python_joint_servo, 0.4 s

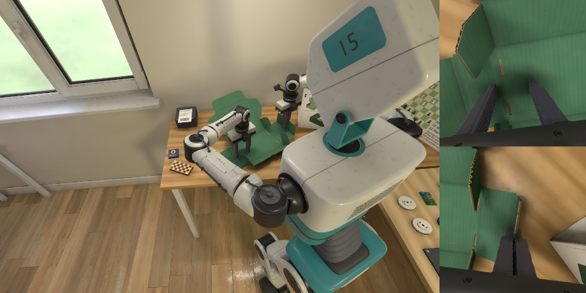R joints 90 40 -96 89 90 -83 45, 511 -215 814, 0 0 -100, 6 -100 0, 2. L joints 88 19 -101 84 89 -78 67, 490 67 775, 0 0 -100, 4 -100 0, 58. Torso joints 287. Base. Camera -159 433 1648, 63 -24 -74, -45 -89 -9
right.servo_j([1.563, 0.701, -1.683, 1.546, 1.572, -1.451, 0.782])
right.gripper.move(0.002)
left.servo_j([1.532, 0.334, -1.767, 1.462, 1.557, -1.359, 1.169])
left.gripper.move(0.058)
torso.move(0.287)
base.move(0.000, 0.000, 0.000)

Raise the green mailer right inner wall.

right.servo_j([1.616, 0.647, -1.643, 1.546, 1.610, -1.527, 0.830])
right.gripper.move(0.000)
left.servo_j([1.516, 0.331, -1.778, 1.452, 1.547, -1.344, 1.165])
left.gripper.move(0.057)
